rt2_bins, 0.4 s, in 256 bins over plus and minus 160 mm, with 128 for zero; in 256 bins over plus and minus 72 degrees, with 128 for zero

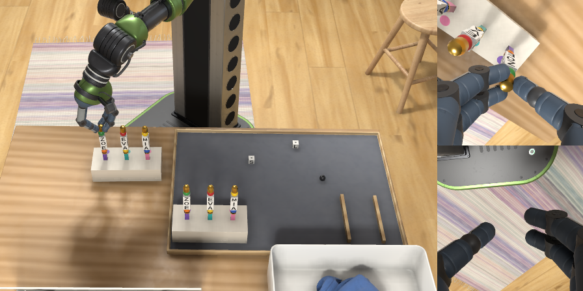R 73 -199 641, 0 0 -100, 100 0 0, 27, tips 0 -23 145, 12 22 147, -12 22 147. L 639 278 990, -1 1 -100, 95 -30 -1, 3, tips 0 11 145, 12 -9 146, -12 -9 147. Base. Camera 1330 1181 2102, -54 -42 -73, -63 78 2

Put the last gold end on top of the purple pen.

0 128 128 128 128 128 128 200 128 128 128 128 128 128 128 128 128 127 126 128 127 128 53 255 128 128 128 128 128 128 128 128 128 128 128 128
